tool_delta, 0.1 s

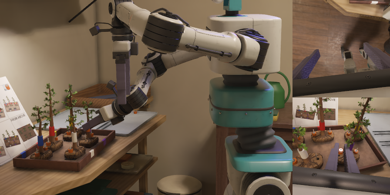R -225 464 1745, -71 50 49, 56 -1 83, 14. L -72 288 1438, 0 100 0, 5 0 100, 128. Base. Camera 559, 0 20 98, 100 2 0

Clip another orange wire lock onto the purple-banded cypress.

R502500512501500500486 L500500500
